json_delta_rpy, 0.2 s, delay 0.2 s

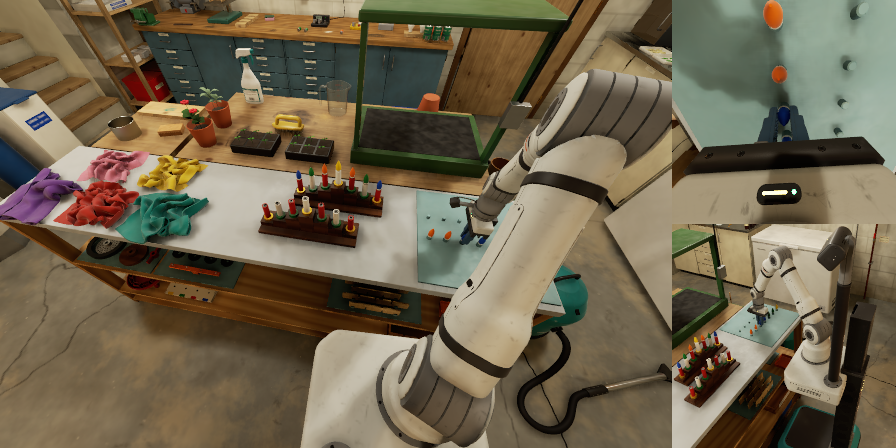R 515 -209 37, 0 1 -100, 100 -7 0, 16. Base. Camera -1 159 707, 62 7 -79, 11 -99 0

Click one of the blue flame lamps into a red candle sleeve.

{"arm": {"position": {"x": 0.5, "y": 20.1, "z": 34.2}, "grip": 0.00}}
